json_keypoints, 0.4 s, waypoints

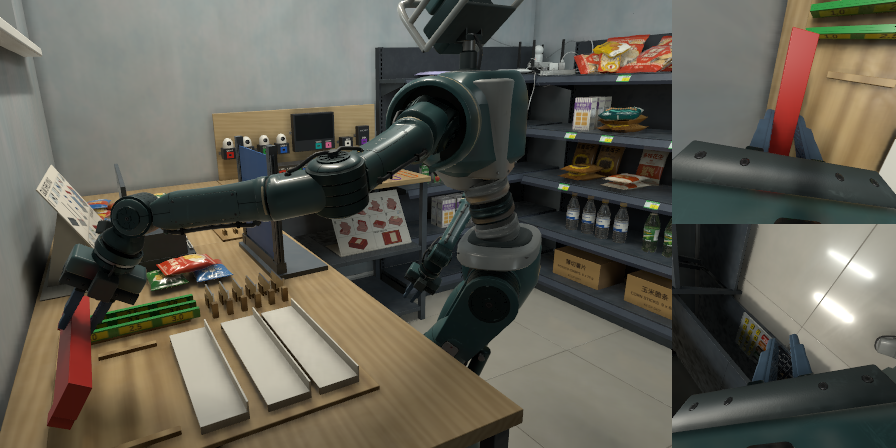R 260 -303 557, 52 -15 -84, -85 -15 -50, 17. L 468 727 922, 49 30 -82, -51 -67 -54, 28. Base. Camera -213 1151 1274, 44 -85 -28, -89 -45 -4
{"right": {"points": [197.0, -285.1, 657.7, 275.6, -300.7, 566.4, 243.7, -306.2, 547.6]}, "left": {"points": [409.5, 691.5, 1021.0, 455.7, 711.5, 909.5, 479.9, 743.2, 935.3]}, "base": [0.0, 0.0, 0.000]}

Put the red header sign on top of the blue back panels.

{"right": {"points": [196.9, -285.0, 657.6, 275.6, -300.7, 566.3, 243.7, -306.2, 547.5]}, "left": {"points": [409.9, 690.9, 1033.2, 458.7, 713.2, 924.2, 477.9, 739.0, 944.7]}, "base": [0.0, -0.3, 0.000]}
